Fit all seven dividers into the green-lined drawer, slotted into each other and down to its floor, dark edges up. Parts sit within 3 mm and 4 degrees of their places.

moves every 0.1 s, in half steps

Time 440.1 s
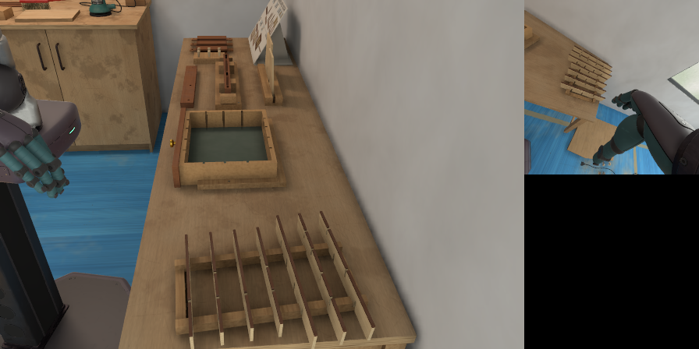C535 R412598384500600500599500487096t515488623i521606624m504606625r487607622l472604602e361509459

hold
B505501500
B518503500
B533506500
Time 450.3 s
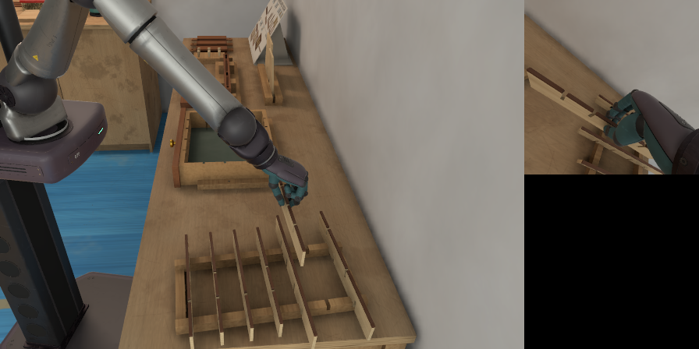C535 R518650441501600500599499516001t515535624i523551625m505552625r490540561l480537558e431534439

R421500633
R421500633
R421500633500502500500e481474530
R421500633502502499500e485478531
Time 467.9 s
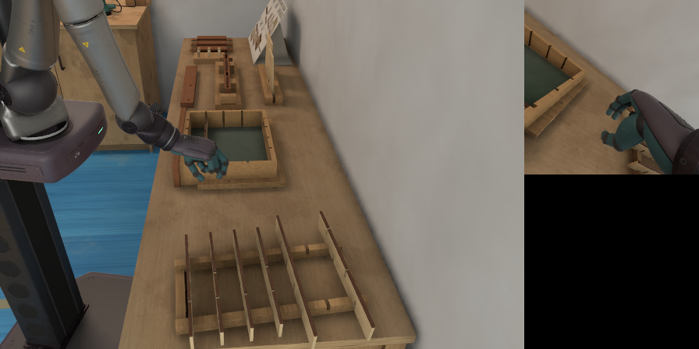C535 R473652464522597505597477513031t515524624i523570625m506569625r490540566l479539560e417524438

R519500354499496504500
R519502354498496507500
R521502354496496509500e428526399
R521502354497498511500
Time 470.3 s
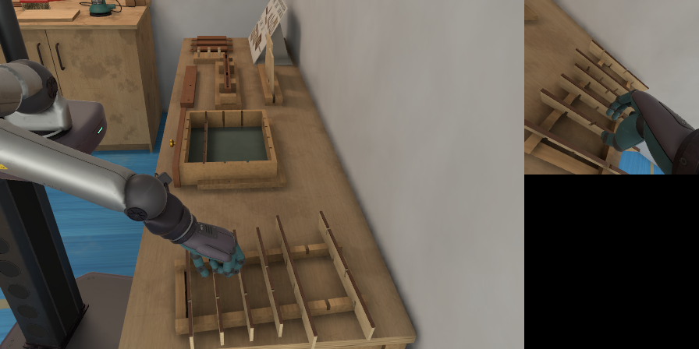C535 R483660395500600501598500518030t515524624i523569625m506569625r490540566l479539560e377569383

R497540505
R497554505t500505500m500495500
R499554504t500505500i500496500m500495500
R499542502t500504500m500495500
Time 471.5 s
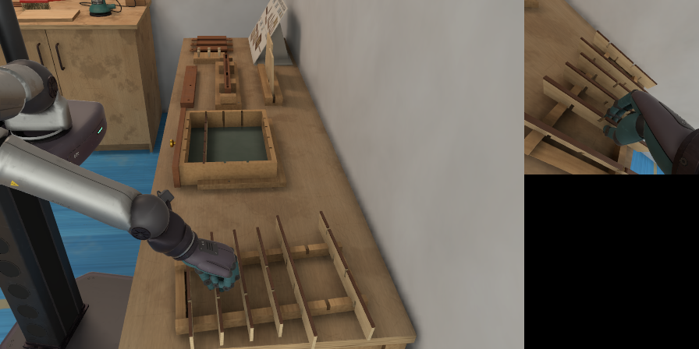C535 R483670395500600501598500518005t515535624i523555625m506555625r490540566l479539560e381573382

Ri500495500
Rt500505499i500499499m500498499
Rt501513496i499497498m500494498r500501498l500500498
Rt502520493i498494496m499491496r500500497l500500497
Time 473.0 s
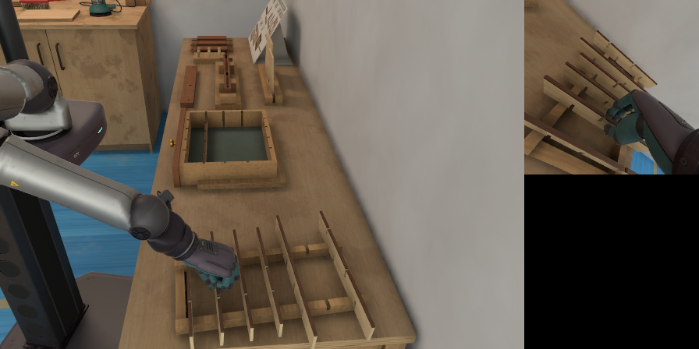C535 R483670395500600501598500518001t515538624i524554625m506553625r490540563l480536558e381573382

R499470502
R499440502e484470508
R498402509e473454513
R497386521500496500500e469448516
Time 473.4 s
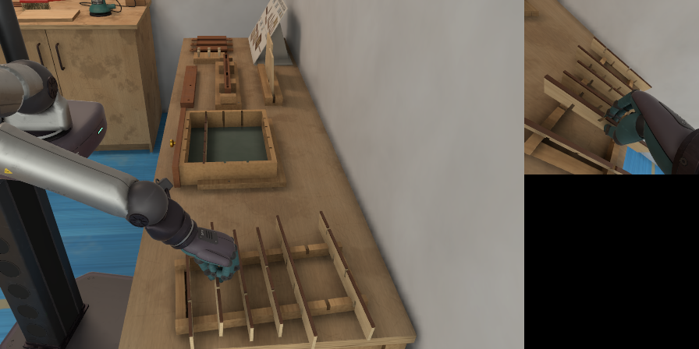C535 R483661395500600500598500518001t515538624i524554625m506553625r490540563l480536558e379569383

R498400556500486500500e479456516
R498428594500474500500e497470511
R498462625500464500500e516488506
R498482639500458500500e529500501
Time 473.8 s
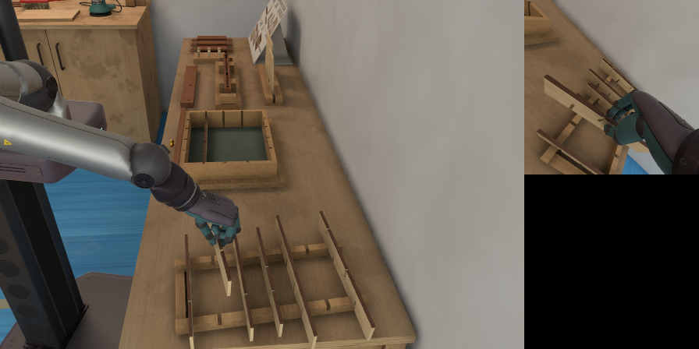C535 R483650409500600500595500531001t515538624i524554625m506553625r490540563l480536558e377563385

R499494643500454500500
R497500644500452500500
R498500641502450499500
R498500639502450499500e559530497
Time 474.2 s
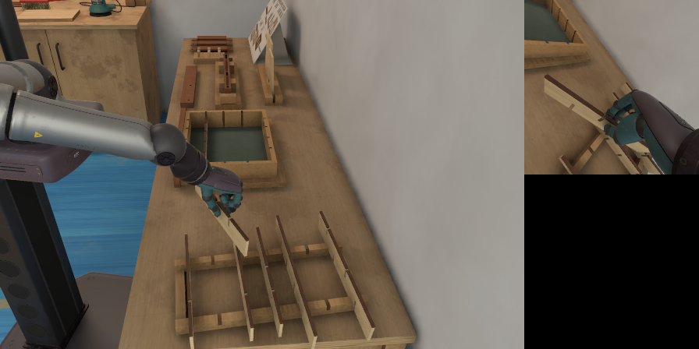C535 R483650432500600500583500555001t515538624i524554625m506553625r490540563l480536558e384564385

R499498635502450499500e564534498
R496500633502450499500e571534502
R497500629499450498500e576532507
R497500629502450499500
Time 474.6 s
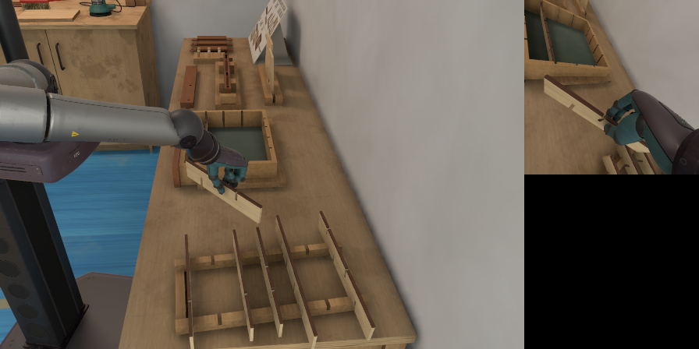C535 R483650453500600501565499576001t515538624i524554625m506553625r490540563l480536558e395569385

R497500629500450500500
R497498629502450499500
R498498631502450499500e597532532
R496500632502450499500e601536539
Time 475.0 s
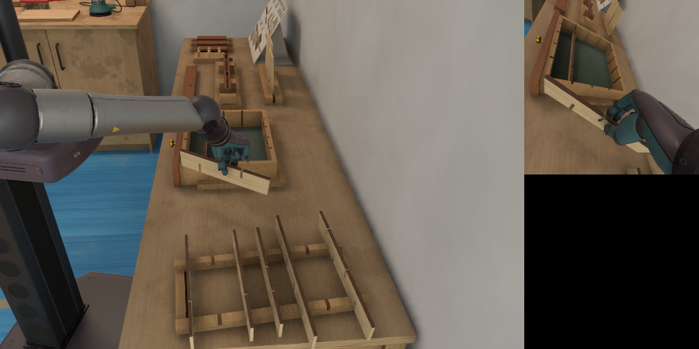C535 R483650473500600501542499591001t515538624i524554625m506553625r490540563l480536558e410574388

R497500635502450499500e606538548
R497500637502450499500e609534560
R498500641502452499500e613532574
R497500644502454499500e611530584
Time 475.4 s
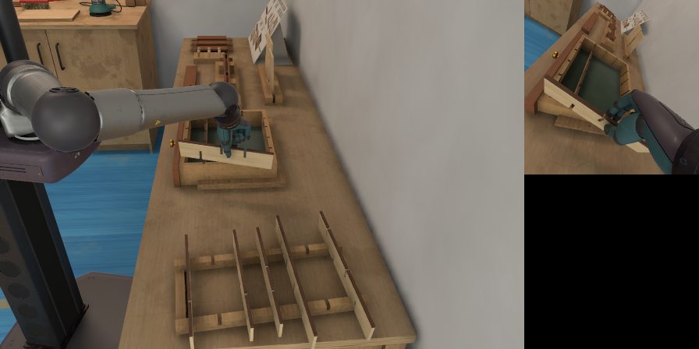C535 R483651495499600502516498599001t515538624i524554625m506553625r490540563l480536558e427579397

R496500642500456500500e604528588
R497498635499460498500e595526593
R497498615501468498500e579526587
R497498590502478499500
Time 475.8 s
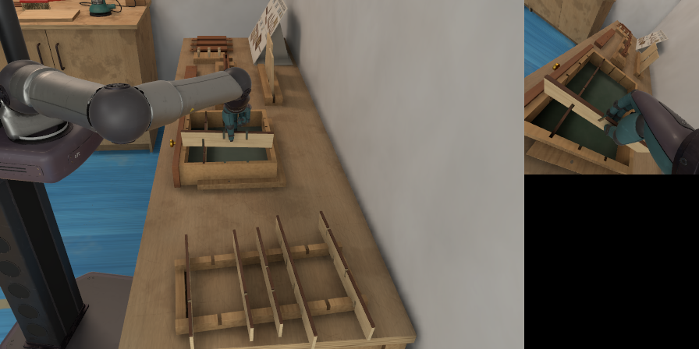C535 R483651516500600502494498600001t515538624i524554625m506553625r490540563l480536558e443584411

R496500557
hold
hold
hold
hold
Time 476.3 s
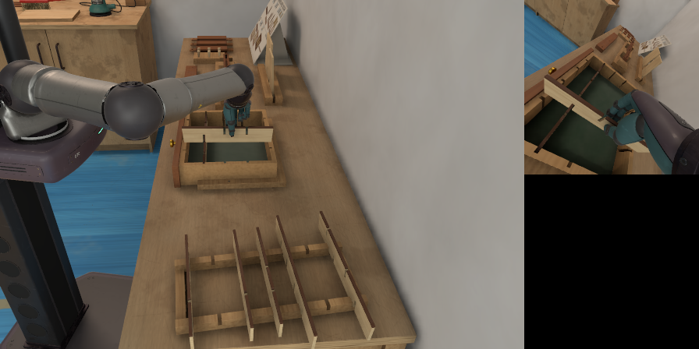C535 R483651521499600503491497600001t515538624i524554625m506553625r490540563l480536558e447585417

hold
hold
R497498497
R498498494
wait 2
R498498499
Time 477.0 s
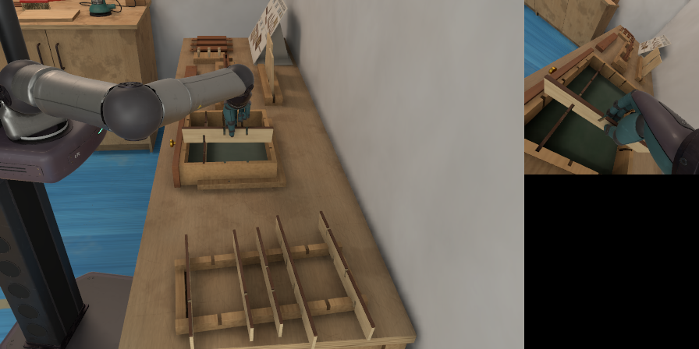C535 R483651521499600503491497600001t515538624i524554625m506553625r490540563l480536558e447585416

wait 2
R496508499501496498500
R496518499505496495500
R493524498505496495500
R495522497
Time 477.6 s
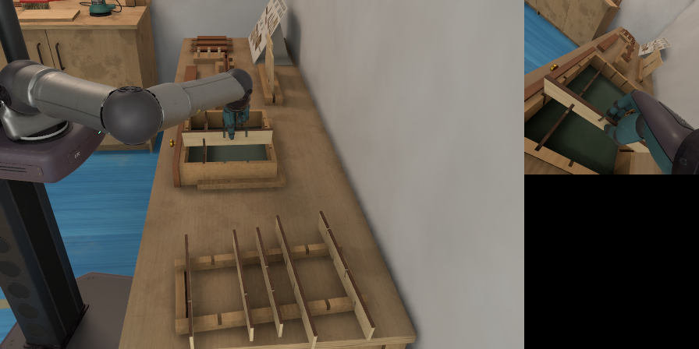C535 R483653521501600504489496599001t515538624i524554625m506553625r490540563l480536558e447587416

R496516499
hold
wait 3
R498500499
R498502499
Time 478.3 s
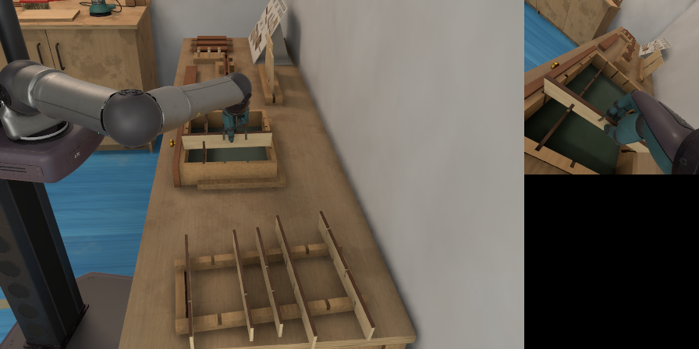C535 R482655521502600505489495599001t515538624i524554625m506553625r490540563l480536558e447588415

R498506499
R498508499
hold
R498506501
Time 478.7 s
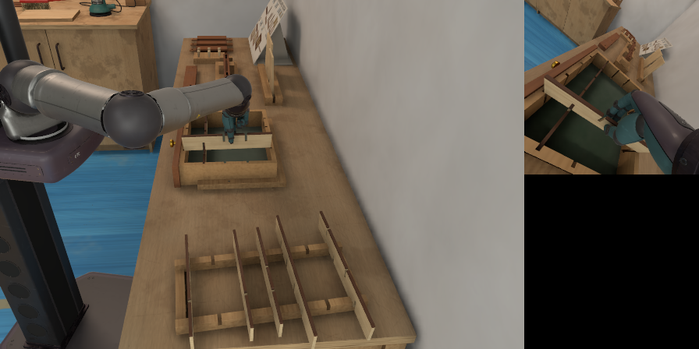C535 R482656521502600505489495599001t515538624i524554625m506553625r490540563l480536558e447588415

R498506501
R498508501
R498510499
R498510499
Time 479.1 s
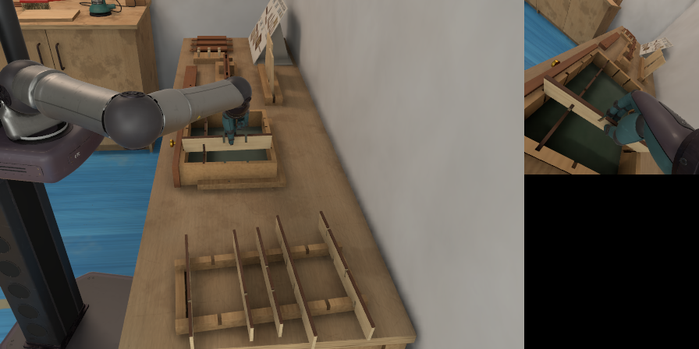C535 R482658521502600505489495599001t515538624i524554625m506553625r490540563l480536558e447589416

R498508499
hold
hold
hold
R499508498
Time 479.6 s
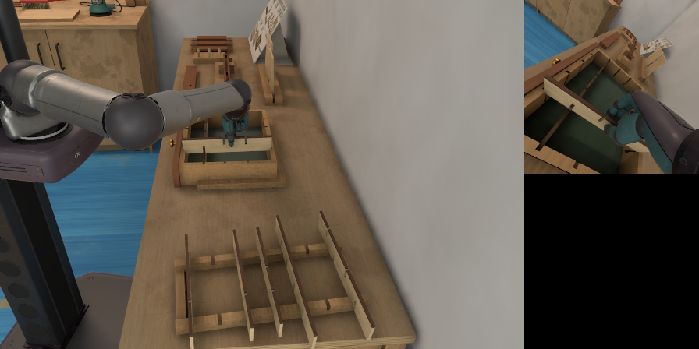C535 R482659521502600505489495599001t515538624i524554625m506553625r490540563l480536558e447590416

R499518498501500502500
R500530500e505530505
R500536500499500504500
R500538500
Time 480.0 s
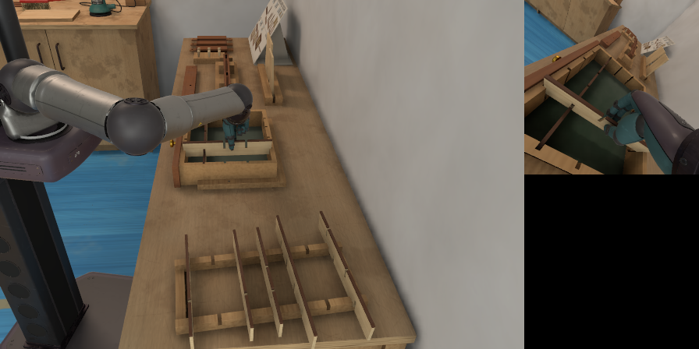C535 R483663521500600505489495599001t515538624i524554625m506553625r490540563l480536558e447593416

R498540499
R498536499
R498530499
R498522499
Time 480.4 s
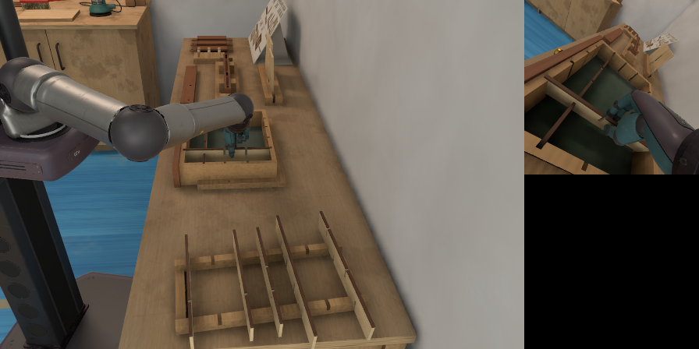C535 R483669521499600504489496599001t515538624i524554625m506553625r490540563l480536558e448596417

R498518501
R498512501
R498508501
hold
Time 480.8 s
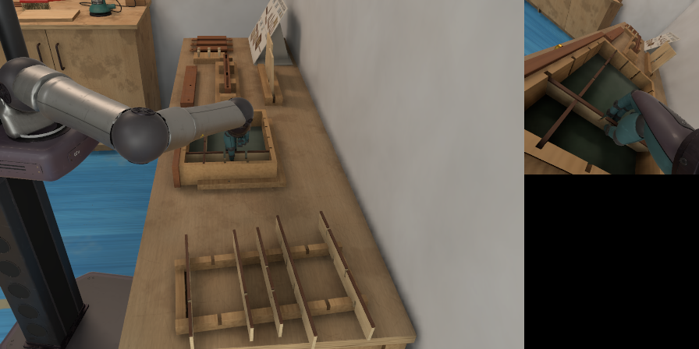C535 R483672521499600504489496599001t515538624i524554625m506553624r490540563l480536558e448597417

hold
hold
R500502500
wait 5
Rt501509497i499496498m500496498l500499501
Rt499500500i500499500m500499500l500501500
Rt500498500i500502500m500502500l500501500
Rt500496500i500504500m500504500
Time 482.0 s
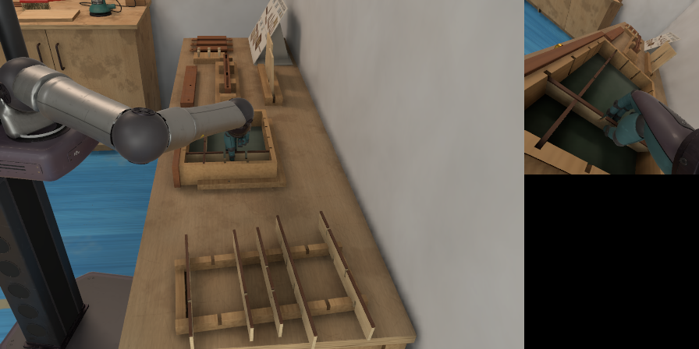C535 R483672521499600504489496599005t515535624i524555625m506555625r490540563l480537558e448598417

Rt500490500i500512500m500513500r500500501
Rt500487500i500514500m500514500r500500502l500501501
Rt500492500r500500502l500501500
Rr500500502l500501500
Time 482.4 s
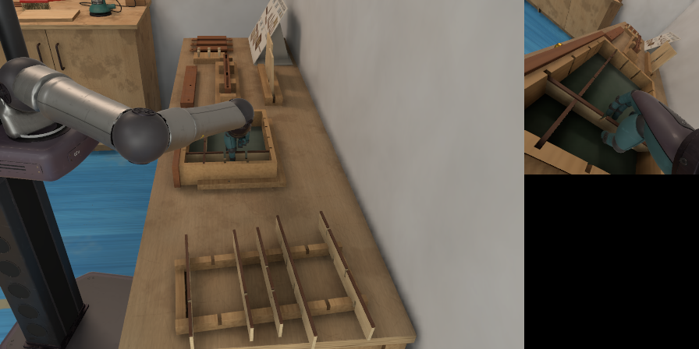C535 R483672521499600504489496599030t515524624i524569625m506569624r490540565l479537559e448598417

Ri500501501m500501501l500501500
hold
R498486499
R498462499l500501501
R501430487498504499500
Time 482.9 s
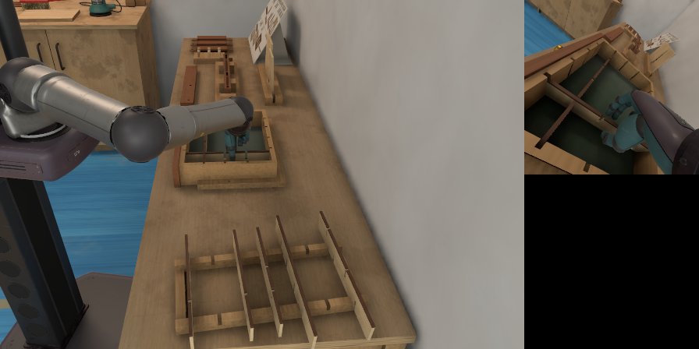C535 R483669521499600504489496599030t515524624i524569626m506569625r490540566l479539559e448597417

R506402469498510499500e478440471
R514404436498520501500
R519428402500530500500
R526460371500540500500
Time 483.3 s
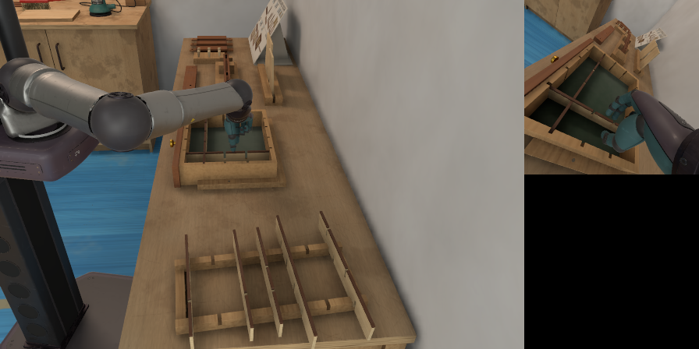C535 R485656511500600503501497600030t515524624i524569626m506569625r490540566l479539560e443587411

R529482358500546500500e410472412
R529494354498550501500
R530498357498552501500
R529498360498552501500
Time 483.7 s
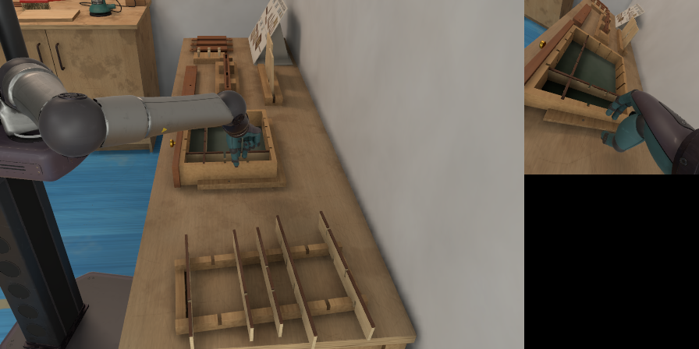C535 R490654488501600503528497596030t515524624i524569626m506569625r490540566l479539560e429582398

R530500364498552501500e418472449
R529498366498552501500e425472460
R528500371498554501500e431474467
R528500371498554501500e435468474
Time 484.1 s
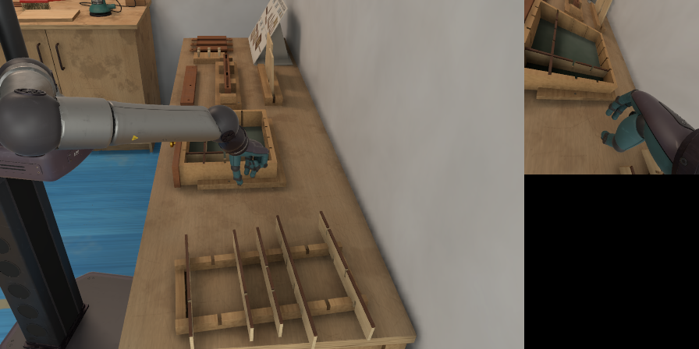C535 R495655466501600502554498584030t515524624i524569626m506569625r490540566l479539560e416578390

R528500371498554501500
R528498371498552501500
R528498371498552501500
R529498368500552500500
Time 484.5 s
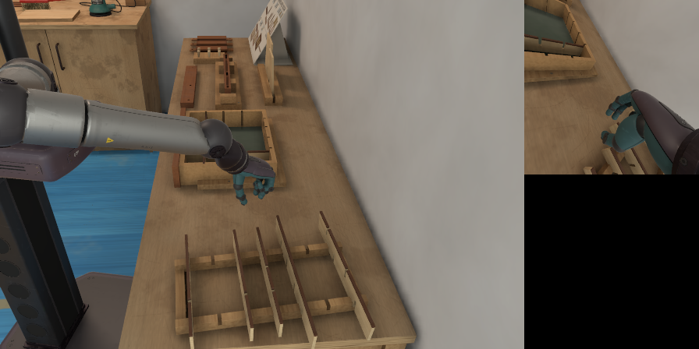C535 R499655446501600501576499565030t515524624i524569626m506569625r490540566l479539560e408572388

R528498364500554500500e465474495
R531500359500554500500e472480495
R530504357498552501500e481486497
R530512357499550502500
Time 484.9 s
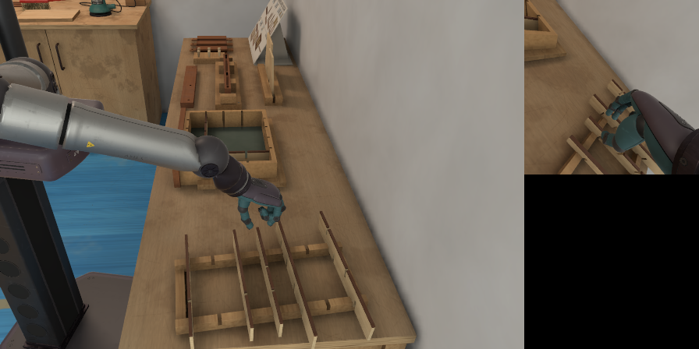C535 R504655423501600501592499540030t515524624i524569626m506569625r490540566l479539560e402569387

R530520357499546502500
R528524371498540501500
R523524392498528501500
R515518426498518501500
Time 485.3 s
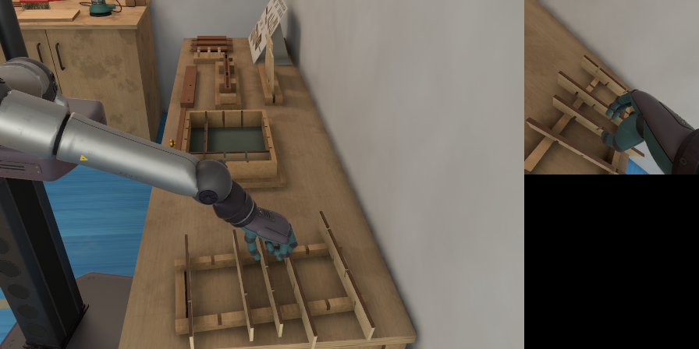C535 R509659403500600501598500521030t515524624i524569626m506569625r490540566l479539560e403570386

R508510459
R502504483
R499500496
R498498501499500498500
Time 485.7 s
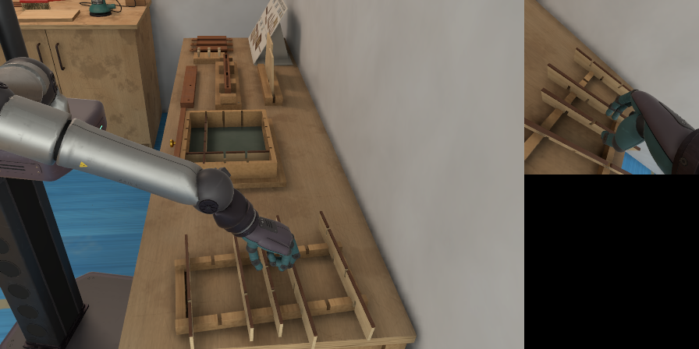C535 R510660399499600500598501518030t515524624i524569626m506569625r490540566l479539560e403571386

hold
R499498502
R499502502t500504501i500494500m500495500
R499520502e503518497
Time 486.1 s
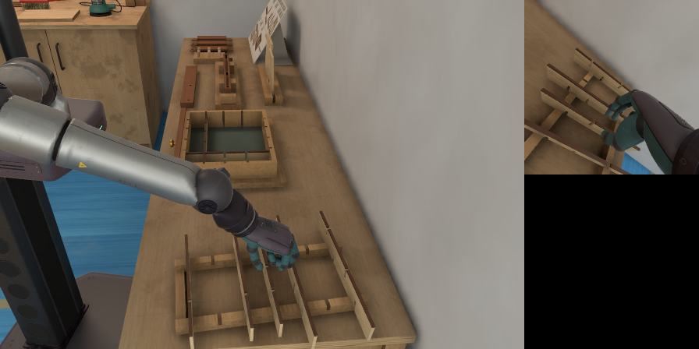C535 R510660399500600500598500518026t515526625i524566626m506567626r490540566l479539560e403571386

R499538502t500504500i500494500m500495500e509528496
R499552502t500506500i500494500m501495500e511534495
R501550502t500506500i500494500m501495500e514532496
R499540502t500505500i500493500m500494500
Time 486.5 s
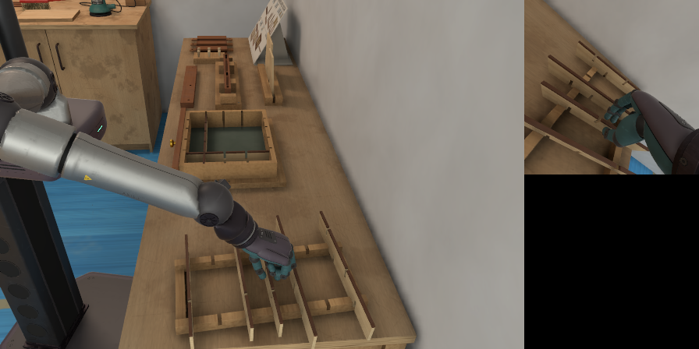C535 R510668400500600500598500518012t515532625i524559626m507560626r490540566l479539560e404576385

R499526502t500506500i500493500m500494500
R499514502t500506500i500493500m500494500
Rt500506499i500495499m500494499
Rm500498499
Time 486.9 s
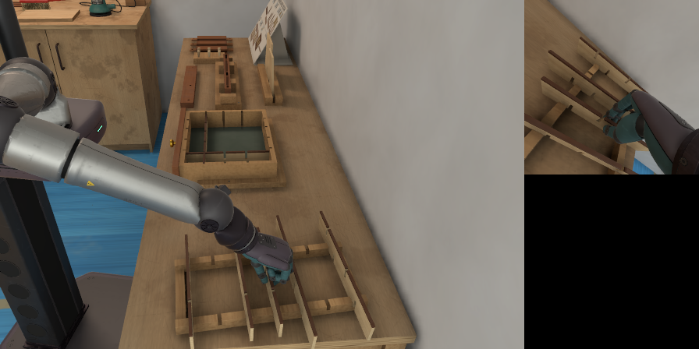C535 R510670400500600500598500518003t515536625i524553626m507554626r490540566l479539560e405578385

Rt501512496i498493497m499496498r500500498l500500498
Rt502519493i497490496m499494496r500500497
Rt502521491i497488495m499492495l501500497
Rt502521492i497487495m499491496r500500497
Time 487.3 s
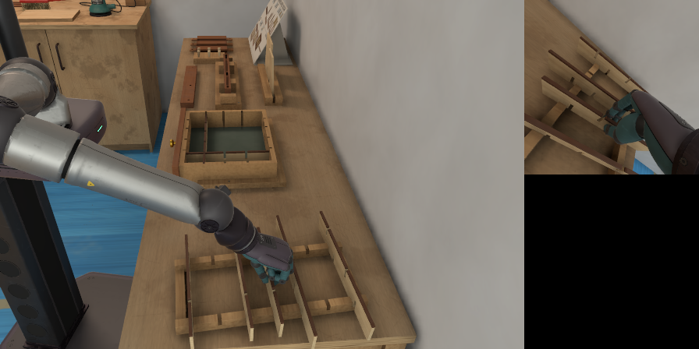C535 R510670400500600500598500518001t515538624i525553626m506554625r490540563l479539557e405578385

Rt502520492r500500497l501501497
Rr500500497
hold
Ri495488495r500501497l500500498
hold
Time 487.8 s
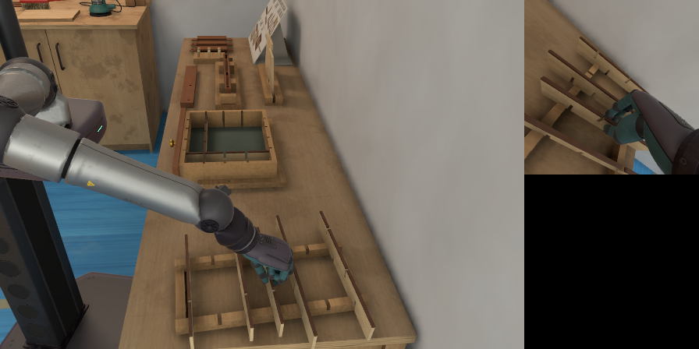C535 R510670400500600500598500518001t515537624i525553626m505553625r490540559l479540554e405578385

hold
Rr499501498l500501498
R499498502
hold
Rr500501499l500501499
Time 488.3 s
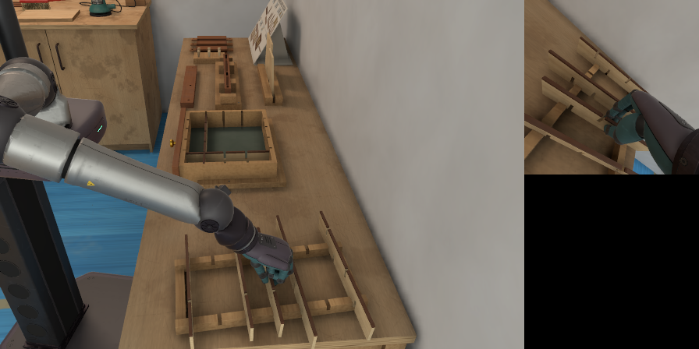C535 R510670400500600500598500518001t515537624i524553626m505553625r490542556l479541551e405578385

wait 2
Ri497487494r500501500l501499503
hold
Ri498490496
Rl501499502
hold
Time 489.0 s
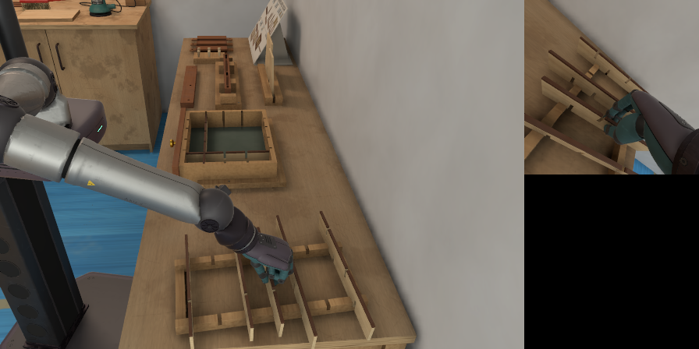C535 R510670400500600500598500518001t515537624i525553626m505553625r490543556l479540554e405578385

Rl501499502
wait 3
R499470502
R497440505
R497402511500498500500
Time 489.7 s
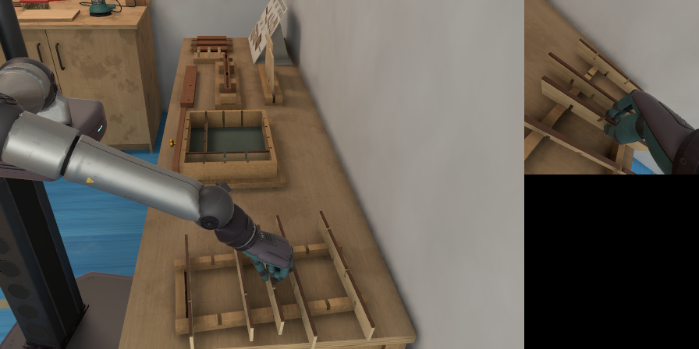C535 R510667400500600500598500518001t515537624i525553626m505553625r490543556l479539555e404576386

R494384524500496500500e475440509
R487400559500486500500
R480430594500478500500
R473464625500470500500
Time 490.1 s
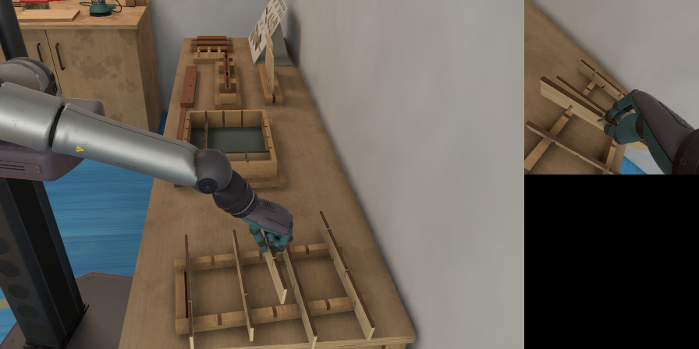C535 R509652407500600500597500523001t515537624i525553626m505553625r490543556l479539555e401567387

R471484640500466500500
R470494645500464500500e518486512
R468498645502462499500
R468500645502462499500
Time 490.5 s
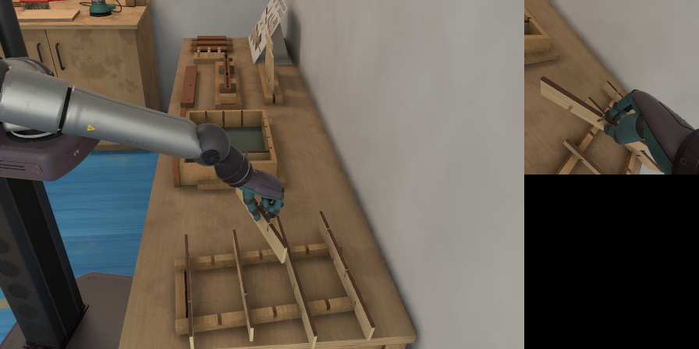C535 R504650429500600500591500541001t515537624i525553626m505553625r490543556l479539555e403563389

R470500645502460499500
R470500645502458499500e541510514
R470500645502456499500e547516514
R468500645502456499500e552522517
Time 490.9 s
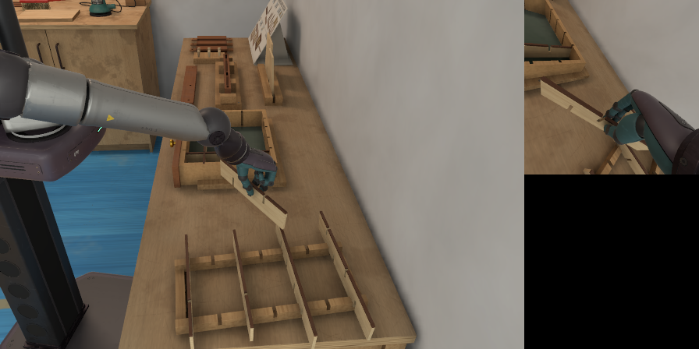C535 R500650452500600501579499561001t515537624i525553626m505553625r490543556l479539555e410563392

R468498645501454498500e558520522
R468500645501454498500e562524525
R468500643502454499500e571526533
R470498643500454500500e574528536
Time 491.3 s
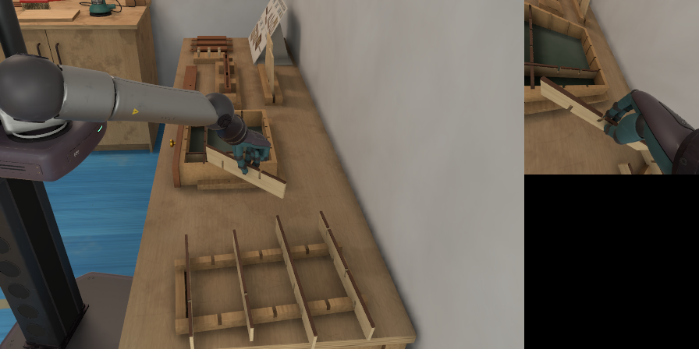C535 R495650475501600501562498579001t515537624i525553626m505553625r490543556l479539555e419566396

R470500643500456500500
R470498645502456499500
R470498645502456499500
R470500643502456499500e584538569
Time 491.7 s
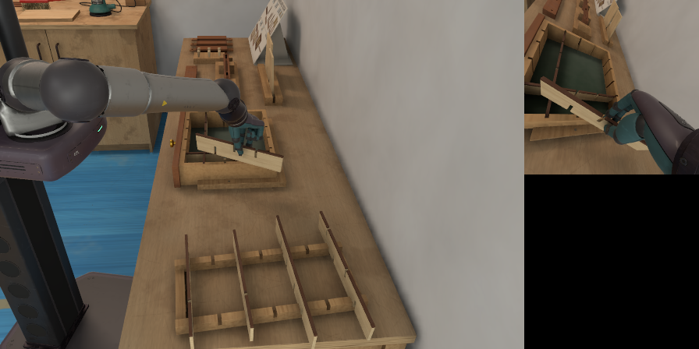C535 R491650498501600502541498591001t515537624i525553626m505553625r490543556l479539555e432570404

R468500643502456499500e582536574
R470500643502458499500e579536580
R470498643502460499500e578536591
R470500643502462499500e574534598
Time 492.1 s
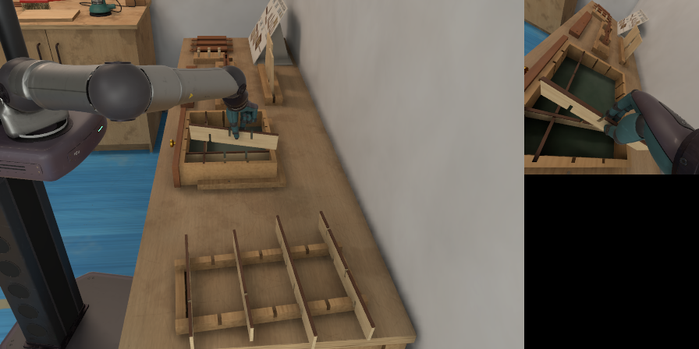C535 R487651520500600503518497598001t515537624i525553626m505553625r490543556l479539555e445575416

R468500643502464499500e569536606
R469498641502466499500e563532612
R469498634502468499500e554532612
R474498614500474500500e540522597
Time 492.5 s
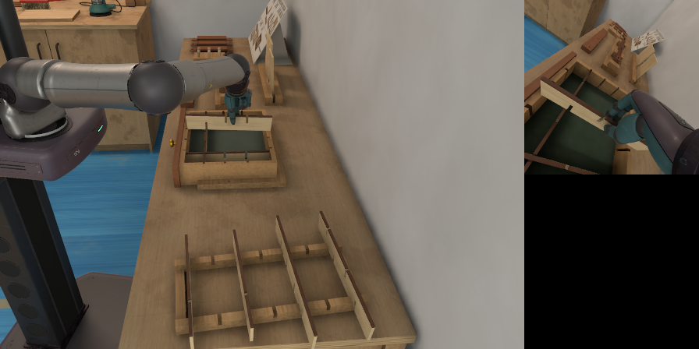C535 R482651543500600503499497600001t515537624i525553626m505553625r490543556l479539555e456580433

R478498589500482500500e529520579
R485498554e517512549
R491498527502496499500e509508525
R496498507
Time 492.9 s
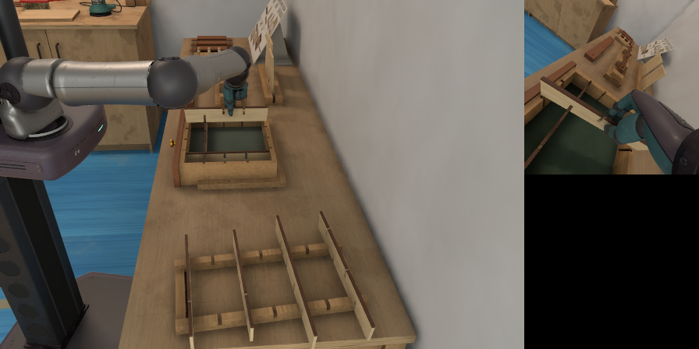C535 R480651555499600503491497600001t515537624i525553626m505553625r490543556l479539555e459583444

hold
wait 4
R499498496
hold
hold
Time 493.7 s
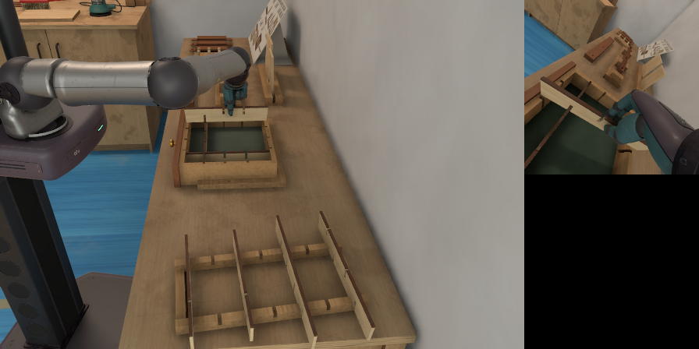C535 R480651555499600504490496599001t515537624i525553626m505553625r490543556l479539555e459583443

hold
hold
R497506497501502498500
R497516495505504497500
R497522495505504497500e497516488
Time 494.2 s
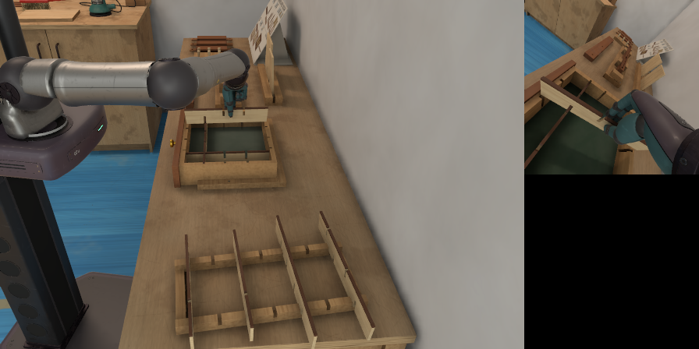C535 R480652555500600505491495600001t515537624i525553626m505553625r490543556l479539555e459583443

R497520495e497516490
R497512497501502498500e499514496
Re499504498
R498500499
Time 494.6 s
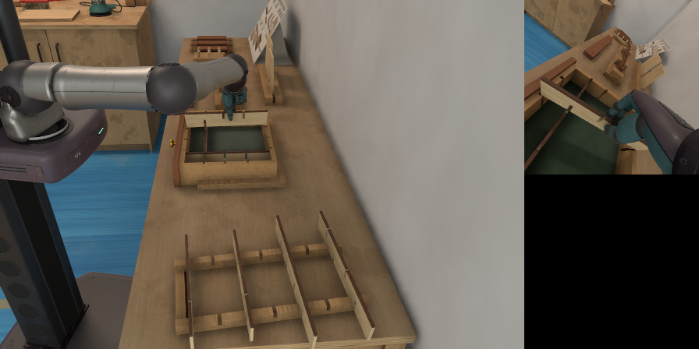C535 R480655554501600506493494600001t515537624i525553626m505553625r490543556l479539555e459585442

hold
hold
R498502499
R496504499
R496508499
